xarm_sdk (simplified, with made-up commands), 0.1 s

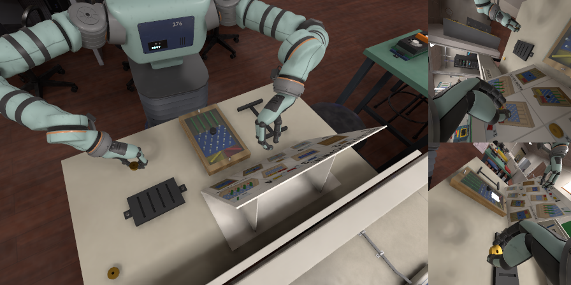R 512 -213 83, 0 -1 -100, 35 94 -1, 18, tips 13 22 104, 18 51 106, 4 54 105. L 650 124 225, 46 12 -88, -26 96 0, 14, tips 12 -26 105, 18 -52 105, 4 -52 105. Base. Camera 868 -126 653, -51 23 -83, 35 93 4
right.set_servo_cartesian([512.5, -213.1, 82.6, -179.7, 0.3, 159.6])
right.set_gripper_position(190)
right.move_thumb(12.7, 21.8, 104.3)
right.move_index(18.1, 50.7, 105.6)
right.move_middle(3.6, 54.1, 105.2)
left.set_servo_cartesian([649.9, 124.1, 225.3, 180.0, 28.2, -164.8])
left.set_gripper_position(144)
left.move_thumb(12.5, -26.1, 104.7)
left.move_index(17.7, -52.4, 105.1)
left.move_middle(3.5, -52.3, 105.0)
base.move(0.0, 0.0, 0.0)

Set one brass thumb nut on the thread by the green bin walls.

right.set_servo_cartesian([494.9, -185.4, 86.9, -179.9, -0.2, 168.1])
right.set_gripper_position(34)
right.move_thumb(14.4, 33.9, 101.3)
right.move_index(17.7, 43.2, 103.6)
right.move_middle(3.7, 50.4, 104.0)
left.set_servo_cartesian([650.3, 123.9, 225.0, 180.0, 28.2, -164.8])
left.set_gripper_position(140)
left.move_thumb(12.4, -26.2, 104.7)
left.move_index(17.7, -52.5, 105.1)
left.move_middle(3.6, -52.5, 105.0)
base.move(0.1, 0.1, 0.0)
